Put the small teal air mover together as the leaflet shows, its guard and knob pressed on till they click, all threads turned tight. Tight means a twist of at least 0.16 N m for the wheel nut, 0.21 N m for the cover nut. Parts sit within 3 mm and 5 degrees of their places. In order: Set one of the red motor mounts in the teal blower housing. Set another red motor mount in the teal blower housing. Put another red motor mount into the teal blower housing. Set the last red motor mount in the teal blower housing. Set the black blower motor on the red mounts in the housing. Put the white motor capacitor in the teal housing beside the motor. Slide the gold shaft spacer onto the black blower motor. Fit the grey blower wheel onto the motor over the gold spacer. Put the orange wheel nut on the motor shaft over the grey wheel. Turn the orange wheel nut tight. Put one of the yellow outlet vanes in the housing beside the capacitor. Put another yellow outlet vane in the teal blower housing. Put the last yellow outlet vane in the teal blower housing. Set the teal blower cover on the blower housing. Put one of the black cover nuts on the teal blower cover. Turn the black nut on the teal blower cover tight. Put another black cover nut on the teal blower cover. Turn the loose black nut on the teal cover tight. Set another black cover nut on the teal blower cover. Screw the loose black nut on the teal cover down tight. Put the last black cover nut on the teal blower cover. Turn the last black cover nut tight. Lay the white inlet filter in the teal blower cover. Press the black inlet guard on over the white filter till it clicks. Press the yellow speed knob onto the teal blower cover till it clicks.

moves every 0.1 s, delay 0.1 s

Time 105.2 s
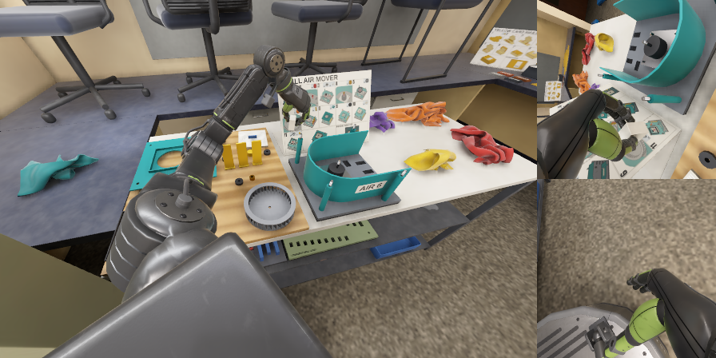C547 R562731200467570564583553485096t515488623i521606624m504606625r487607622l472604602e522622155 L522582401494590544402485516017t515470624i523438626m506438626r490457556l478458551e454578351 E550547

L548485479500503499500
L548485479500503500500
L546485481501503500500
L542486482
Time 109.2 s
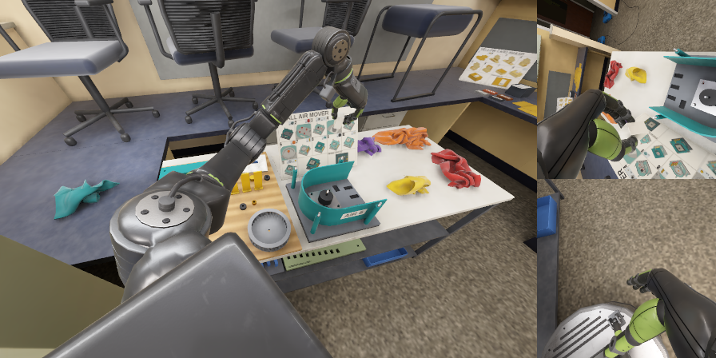C547 R562731200467569564583553485096t515488623i521606624m504606625r487607622l472604602e522622155 L555573387498590544404486523017t514470624i523438626m506438626r490457556l478458551e483573352 E550547

B500499501
B502494508
B506484520
B511473534
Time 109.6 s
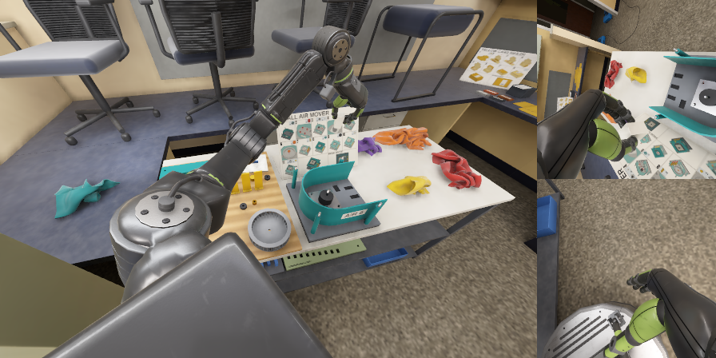C547 R562731200467570564583553485096t515488623i521606624m504606625r487607622l472604602e522622155 L555572387498590544403487523017t514470624i523438626m506438626r490457556l478458551e484573352 E550547

B515463547
B518455557
B521448566
B524444572
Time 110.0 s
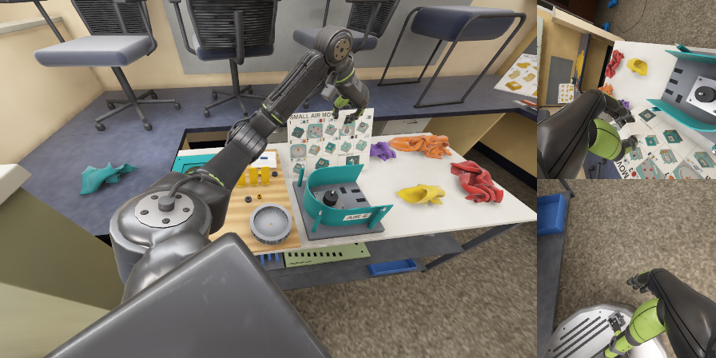C547 R563731200467569564583553484096t515488623i521606624m504606625r487607622l472604602e523622155 L556572387498590544404487523017t514470624i523438626m506438626r490457556l478458551e485573352 E550547

B525442576
B526441576
B525442575
B523446570
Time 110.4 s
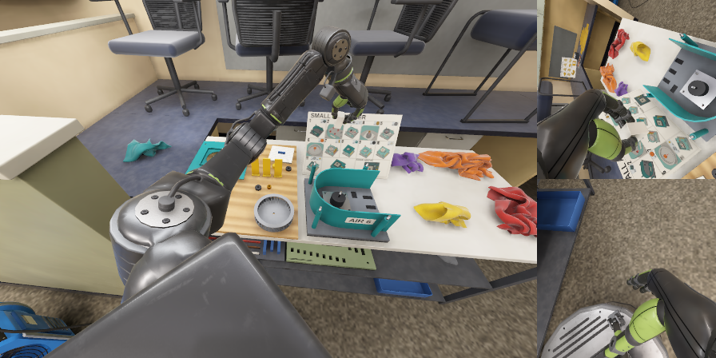C547 R562731200467569564583553485096t515488623i521606624m504606625r487607622l472604602e522622156 L555572387498590544403487523017t514470624i523438626m506438626r490457556l478458551e484573352 E550547

B521451563
B518457555
B514466544
B509476531
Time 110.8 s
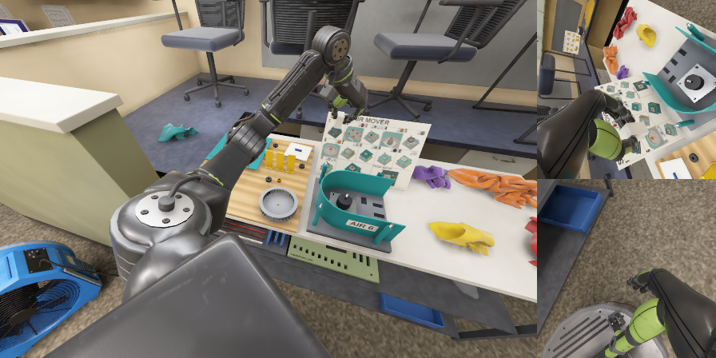C547 R561732201467569564583554485096t515488623i521606624m504606625r487607622l472604602e521622156 L555572388498590544404486523017t514470624i523438626m506438626r490457556l478458551e483573353 E550547

B505486517
L496499501500500500500t503483495m500510495
hold
hold
